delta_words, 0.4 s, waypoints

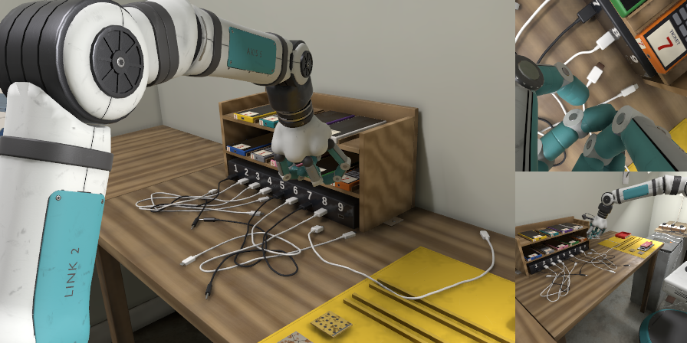R 75 347 869, 17 93 33, 64 15 -76, 33, tips 0 -30 133, -20 7 93, 18 24 133, 14 0 119, 11 -9 119. Base. Camera 459, -2 34 94, 100 7 0

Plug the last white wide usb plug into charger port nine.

R left 1 down 75 near 1 tipaway 5 tipright 2 open 3t500499500i500500500m500500500r497484483l507515482 B500500500
